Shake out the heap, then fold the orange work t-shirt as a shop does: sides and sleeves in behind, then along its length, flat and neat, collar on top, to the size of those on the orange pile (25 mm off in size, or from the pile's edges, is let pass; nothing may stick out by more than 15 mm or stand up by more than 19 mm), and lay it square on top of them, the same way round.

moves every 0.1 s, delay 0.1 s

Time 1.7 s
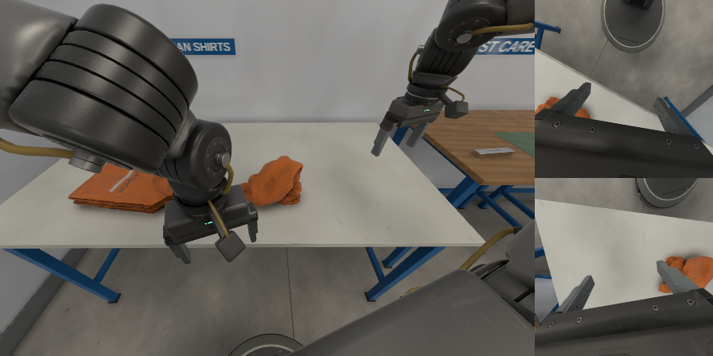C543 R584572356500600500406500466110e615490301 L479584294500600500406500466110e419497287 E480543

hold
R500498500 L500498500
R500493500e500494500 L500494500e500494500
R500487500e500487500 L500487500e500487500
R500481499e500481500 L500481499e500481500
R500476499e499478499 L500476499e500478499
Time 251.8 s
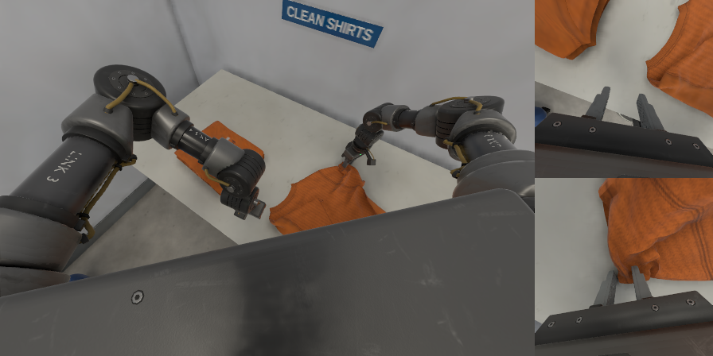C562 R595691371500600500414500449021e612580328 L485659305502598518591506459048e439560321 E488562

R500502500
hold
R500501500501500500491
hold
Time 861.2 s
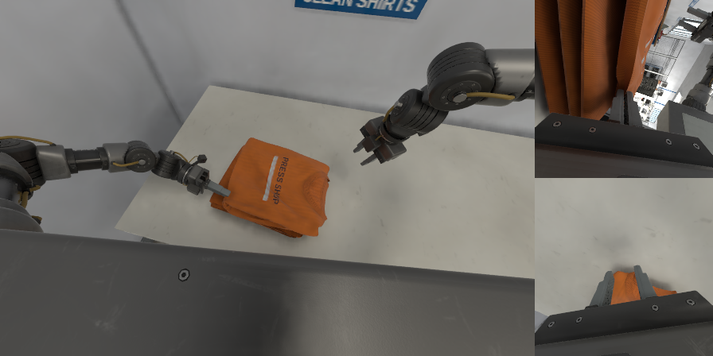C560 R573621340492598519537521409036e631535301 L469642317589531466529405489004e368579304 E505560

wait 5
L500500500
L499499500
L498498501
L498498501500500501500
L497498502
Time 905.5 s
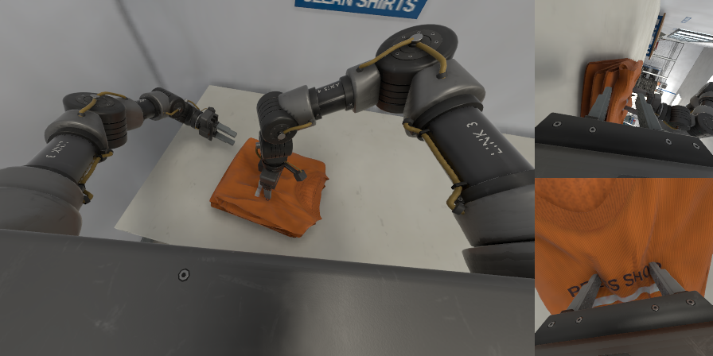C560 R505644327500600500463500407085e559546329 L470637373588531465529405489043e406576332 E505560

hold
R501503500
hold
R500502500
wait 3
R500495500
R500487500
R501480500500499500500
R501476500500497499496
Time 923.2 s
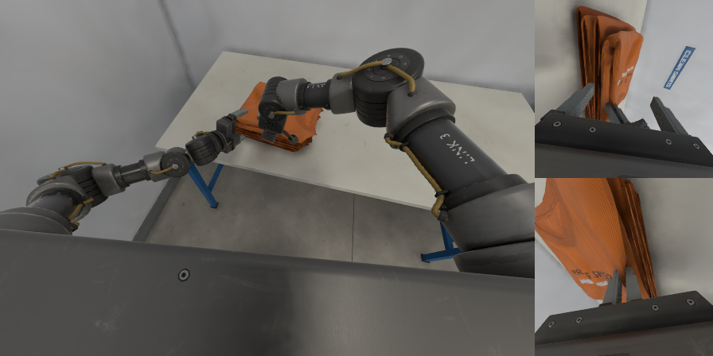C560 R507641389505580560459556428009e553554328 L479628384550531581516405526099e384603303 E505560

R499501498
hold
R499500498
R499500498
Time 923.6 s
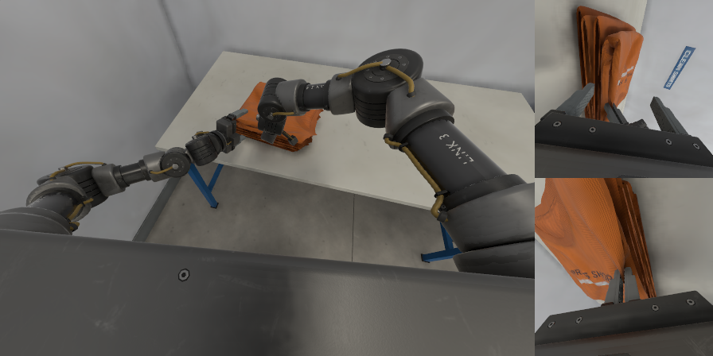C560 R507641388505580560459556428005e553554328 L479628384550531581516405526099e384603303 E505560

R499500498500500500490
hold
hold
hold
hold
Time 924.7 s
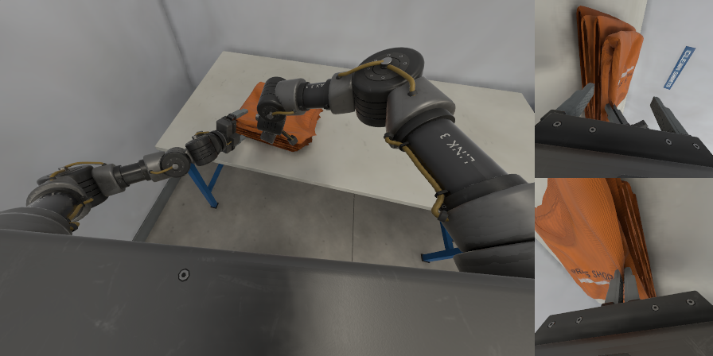C560 R507640388505580560459556428004e553553328 L479628384550531581516405526099e384603303 E505560

R499491501
R499491501
R500491501
R500491502
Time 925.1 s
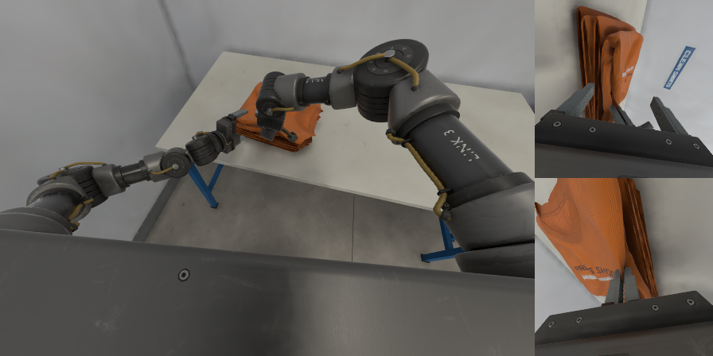C560 R506636388505580560459556428004e553550328 L479628384550531581516405526099e384603303 E505560

R500491502
R500491502
R500491502
R500491503
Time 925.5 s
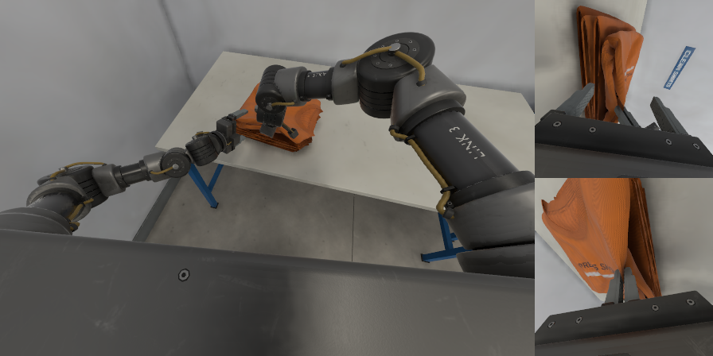C560 R506633389505580560459556428004e553548328 L479628384550531581516405526099e384603303 E505560

R500491504
R500492504
R500492504
R500492503
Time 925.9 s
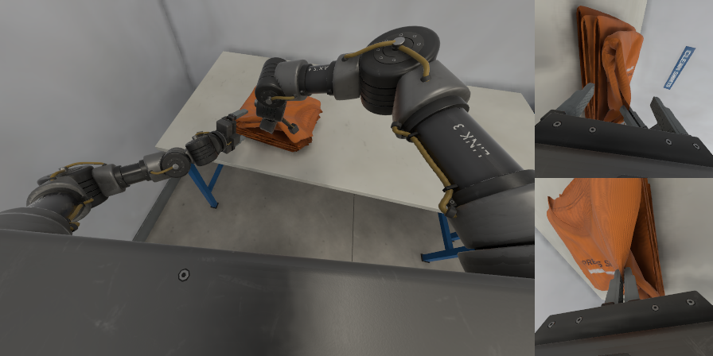C560 R506630391505580560459556428004e553546328 L479628384550531581516405526099e384603303 E505560

R500493503
R500495502
R500497502
R500498501
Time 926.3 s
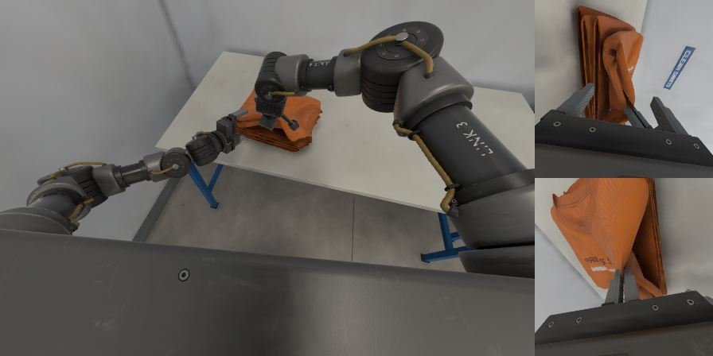C560 R506627392505580560459556428004e553545328 L479628384550531581516405526099e384603303 E505560

hold
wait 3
R500500500500500501510
R500500500500500501509
hold
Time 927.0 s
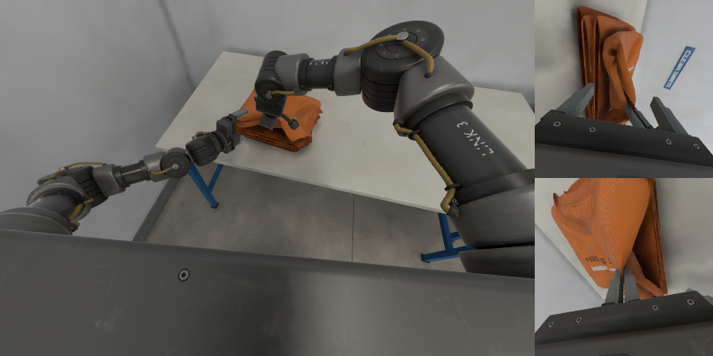C560 R506627392505580560459556428004e553545328 L479628384550531581516405526099e384603303 E505560

hold
hold
hold
hold
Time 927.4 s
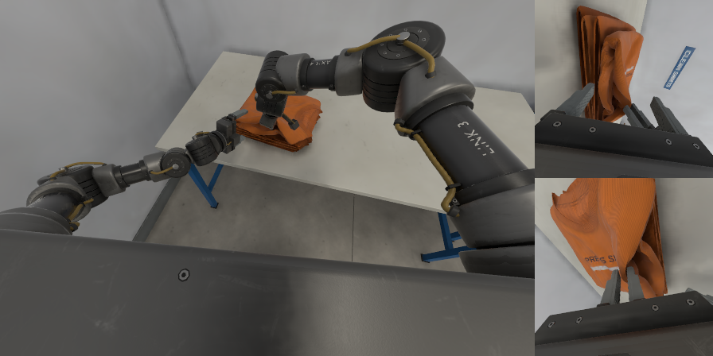C560 R506627392505580560459556428013e553545328 L479628384550531581516405526099e384603303 E505560

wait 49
R500499500500500500494
hold
hold
R500500499
hold
hold
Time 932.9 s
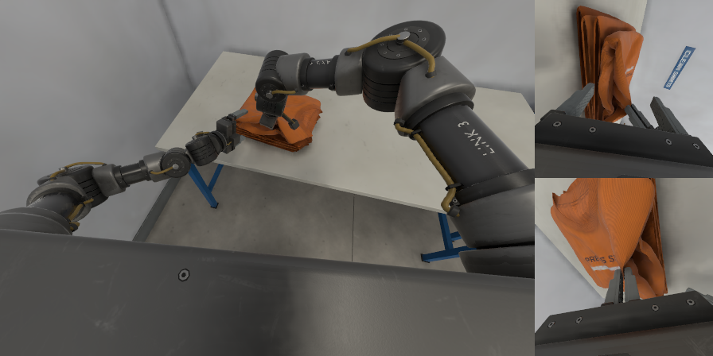C560 R506627392505580560459556428005e553545328 L479628384550531581516405526099e384603303 E505560

R501500500500500500495
hold
R500500500
hold
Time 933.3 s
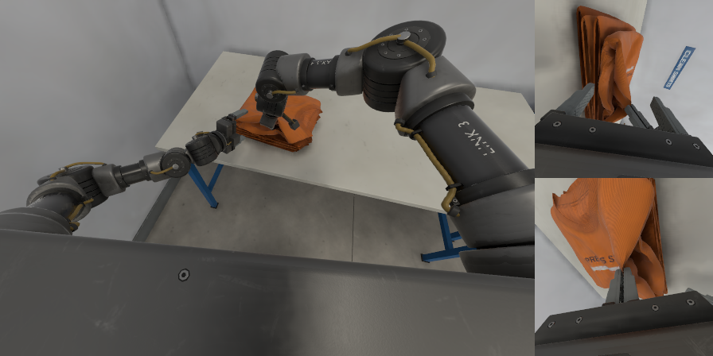C560 R506627392505580560459556428003e554545328 L479628384550531581516405526099e384603303 E505560

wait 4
R501499500 L501499501500501500500
R501498501 L502499501500502500500
R502496501 L503498502500503500500
R502495501 L504498502500504500500
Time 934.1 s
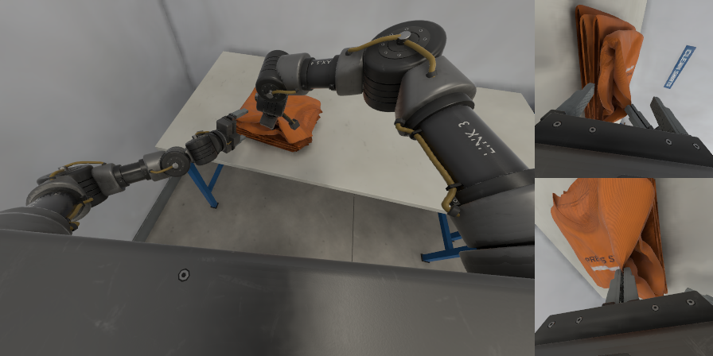C560 R506627392505580560459556428003e554545328 L480628384551531580517405526099e384602304 E505560

R503494502 L505497504500505500500
R503494502500500499500 L506497504500507500500
R504493502 L506496504500507500500
R503493502 L505496504499507500500e498488508
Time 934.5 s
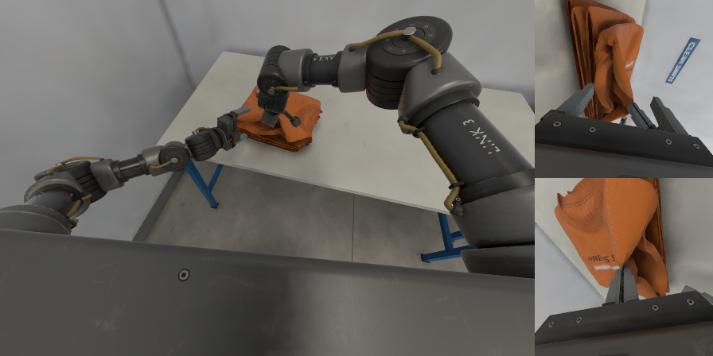C560 R508625393505580560459556428003e555543328 L482627386558530576519405524099e383600306 E505560

R504493502 L505496504499507500500e499489508
R503494502 L505496504500506500500e500491507
R503494502 L505498503500506500500
R503494502 L504497502500505500500
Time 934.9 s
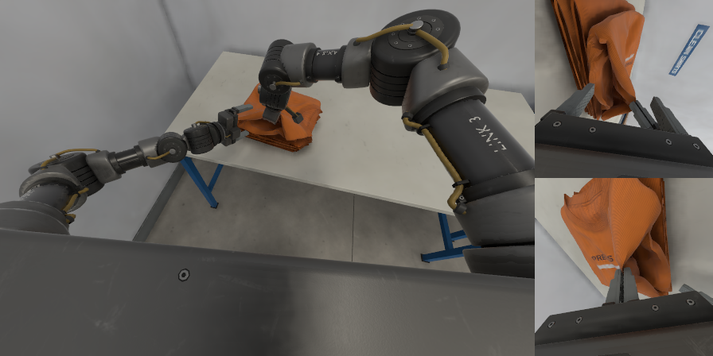C560 R509622394505580560459556428003e556541328 L484626388564531570521405523099e383596309 E505560

R502495501 L503498502500504500500
R501497500 L502498502500503500500
R501499500 L502499501
hold
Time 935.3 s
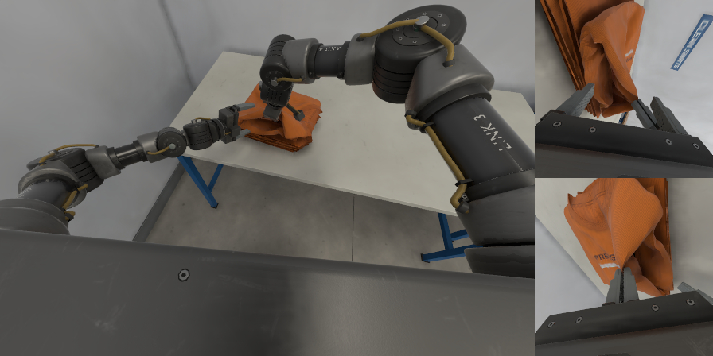C560 R510620394505580560459556428003e556540328 L485625389568531567522405522099e384595310 E505560

hold
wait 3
L501500501
L502500502
L503500503
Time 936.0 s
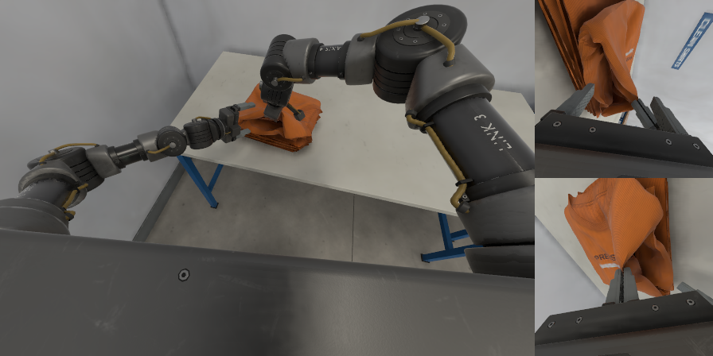C560 R510620394505580560459556428003e556540328 L486625389568531567522405522099e384595310 E505560

L504499505
L505499506
L505499507
L505500507
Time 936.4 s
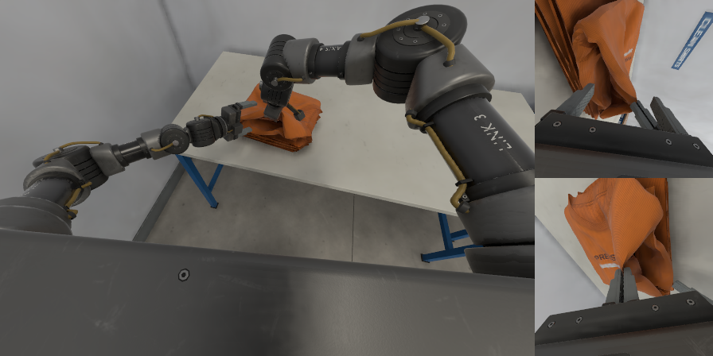C560 R510620394505580560459556428003e556541328 L487625391568531567522405522099e386595312 E505560

L505500507
L506500506
L506500506
L506500507
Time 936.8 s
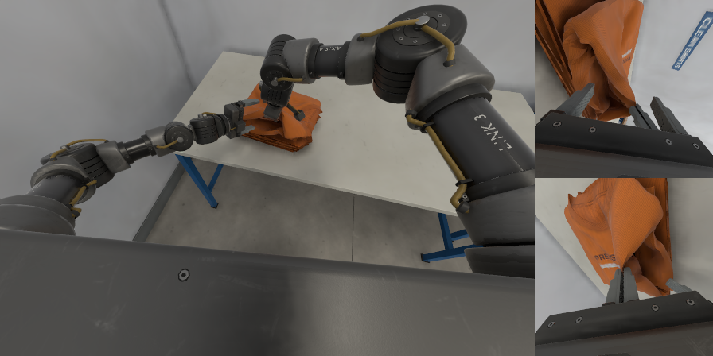C560 R510620394505580560459556428003e556540328 L490625394568531567522405522099e389595314 E505560

L506501507
L506501506
L506500506
L506500507
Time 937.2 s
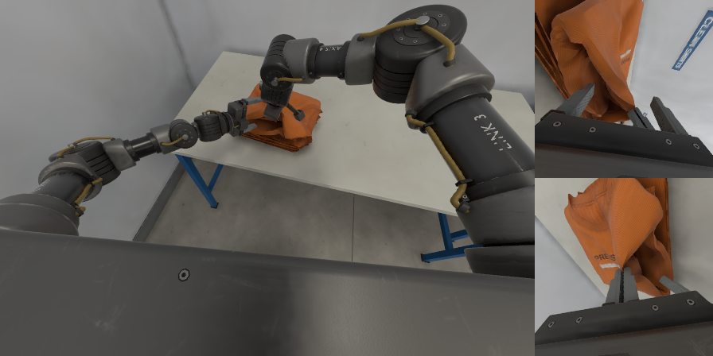C560 R510620394505580560459556428003e556540328 L492625397568531567522405522099e392596316 E505560

L507500507
L507501507
L506501507
L506502506
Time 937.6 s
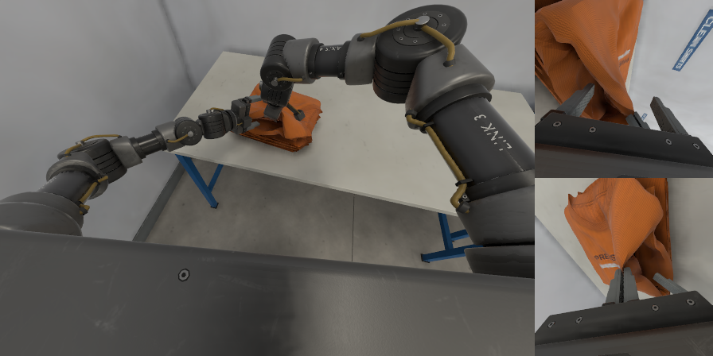C560 R510620394505580560459556428003e556540328 L495626400568531567522405522099e396596318 E505560

L505502505
L504503504
L503505504
L503506503
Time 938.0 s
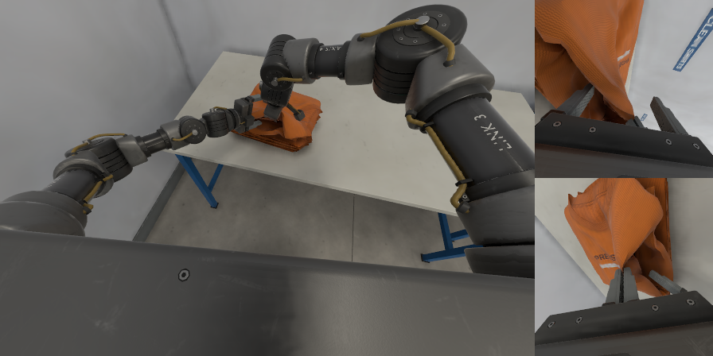C560 R510620394505580560459556428003e556540328 L497627402568531567522405522099e399596319 E505560

L502506502
L501505502
L500504501
hold
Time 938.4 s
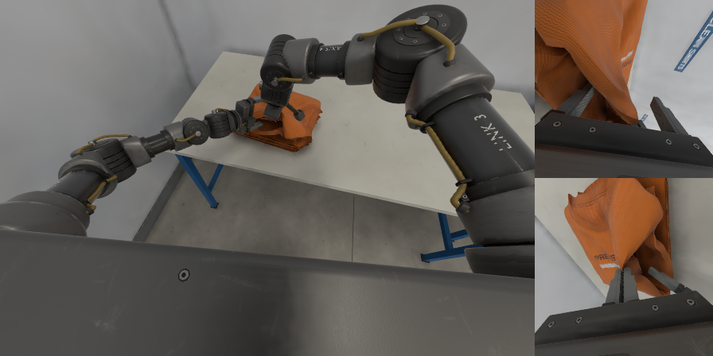C560 R510620394505580560459556428003e556540328 L497629403568531567522405522099e400597319 E505560

L500501500
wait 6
L500500500
L500501500
hold
L501501500
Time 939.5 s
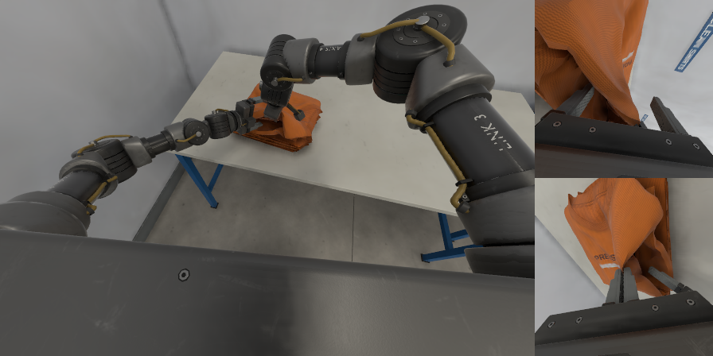C560 R510620394505580560459556428003e556540328 L497630403568531567522405522099e400598319 E505560

L501500501
L501500501
L501500502
L502500502
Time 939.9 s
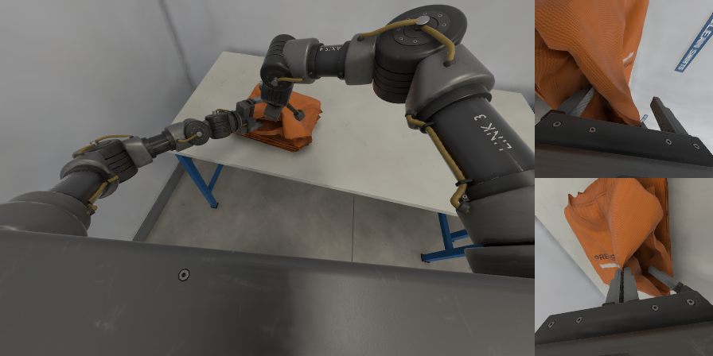C560 R510620394505580560459556428003e556540328 L497630403568531567522405522099e401598319 E505560

L502499502
L501499502
L501500503
L502500504
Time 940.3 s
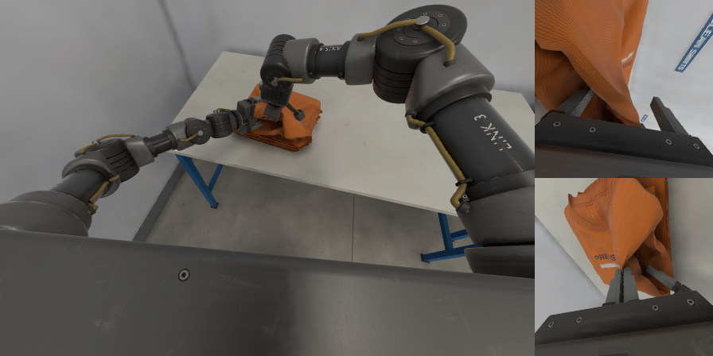C560 R510620394505580560459556428003e556540328 L498630404568531567522405522099e402598319 E505560

L502500504
L503500504
L503500504
L503500504
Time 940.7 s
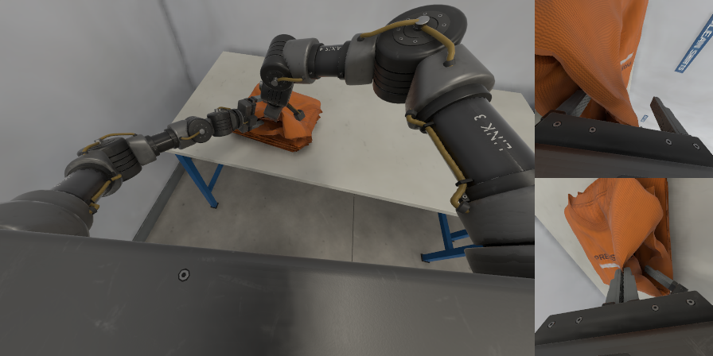C560 R510620394505580560459556428003e556540328 L499630406568531567522405522099e404597320 E505560

L503499504
L502500503
L501500502
L500500501
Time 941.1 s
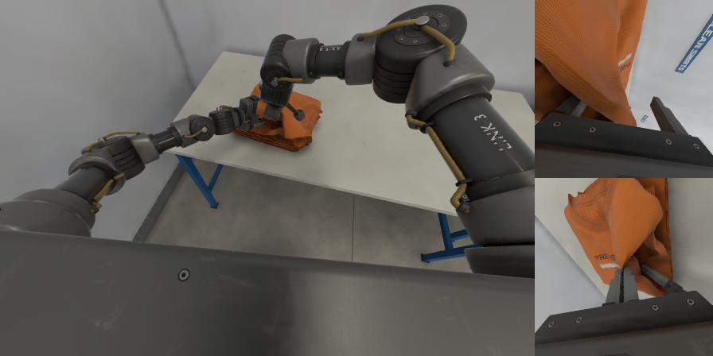C560 R510620394505580560459556428003e556540328 L500630408568531567522405522099e405597321 E505560

hold
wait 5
L501500501
L502500503
L502499503
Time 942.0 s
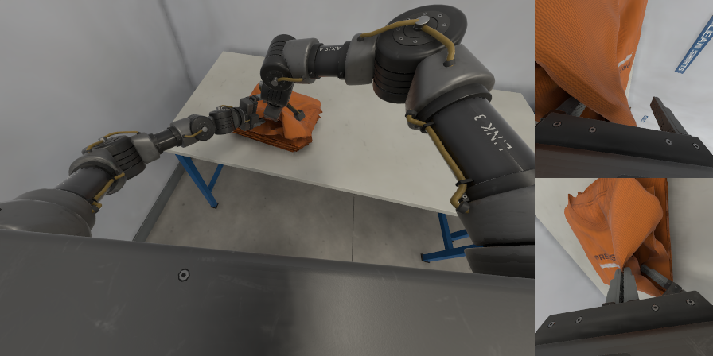C560 R510620394505580560459556428003e556540328 L500630408568531567522405522099e406597321 E505560

L502499503
L502500503
L502500503
L502500503
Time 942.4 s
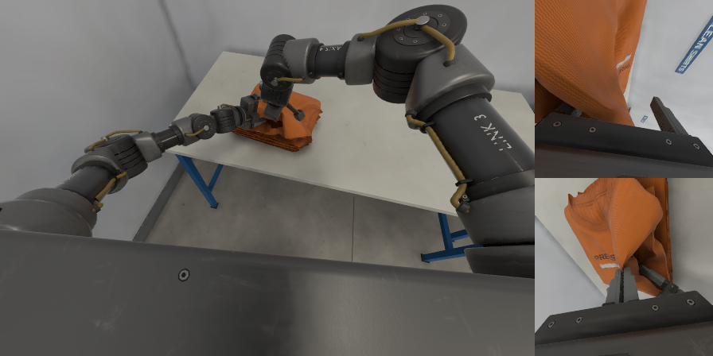C560 R510620394505580560459556428003e556540328 L501630410568531567522405522099e407597322 E505560

L502499503
L502500503
L501500503500500501503
L501500503500500501503
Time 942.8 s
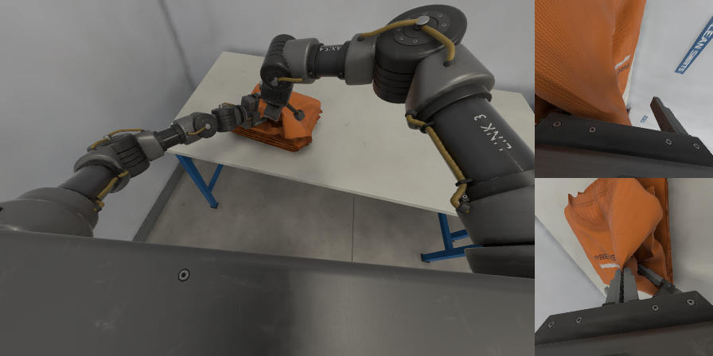C560 R510620394505580560459556428003e556540328 L501630411568531567522405522099e409596323 E505560

L502500503501500500503
L502500503
L502500502500500500500
hold
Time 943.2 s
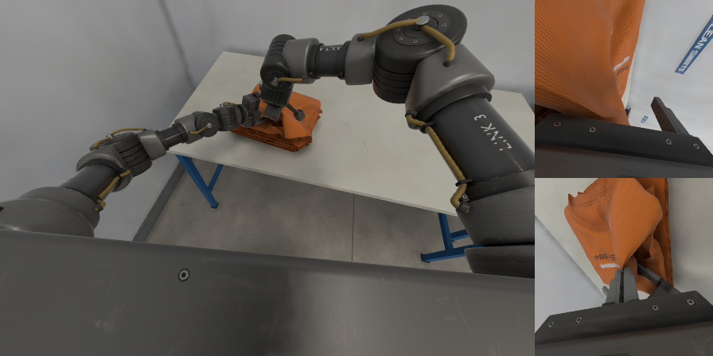C560 R510620394505580560459556428003e556540328 L502630412568531567522405521102e410596323 E505560

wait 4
L500500500
hold
hold
hold
L500499500
L500498500
L500496500
L500496499
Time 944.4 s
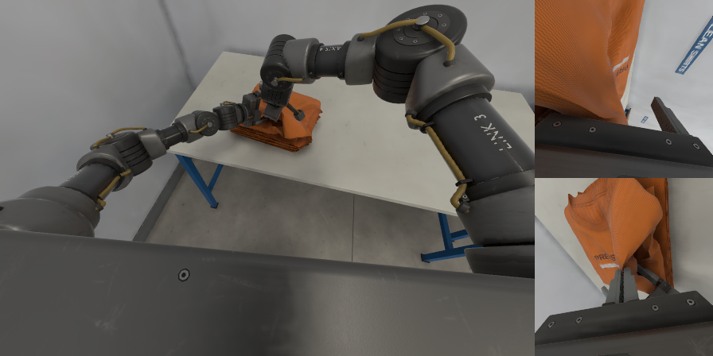C560 R510620394505580560459556428003e556540328 L502629412568531567522405521102e410596324 E505560

L499496499
L499496498
L498496497
L497497495
